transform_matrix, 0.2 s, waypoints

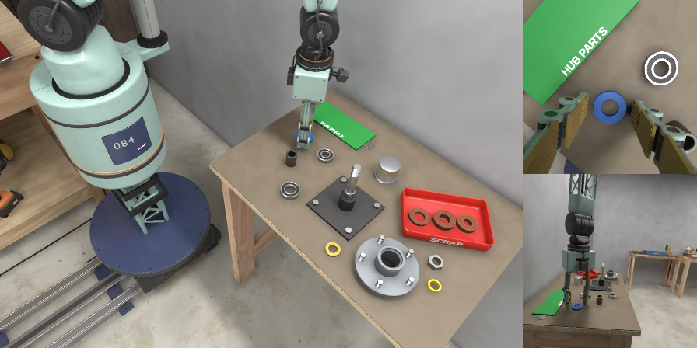R 435 406 26, 0 0 -100, 61 -80 0, 66. Base. Camera 947 -194 805, -48 40 -78, 65 76 0
matrix: 0.795 0.607 0.002 0.435 0.607 -0.795 -0.003 0.406 0.000 0.003 -1.000 0.026; gripper: 0.066
base: 0.000 0.000 0.000

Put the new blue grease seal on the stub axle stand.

matrix: 0.794 0.608 0.004 0.435 0.608 -0.794 0.001 0.406 0.003 0.002 -1.000 0.026; gripper: 0.026
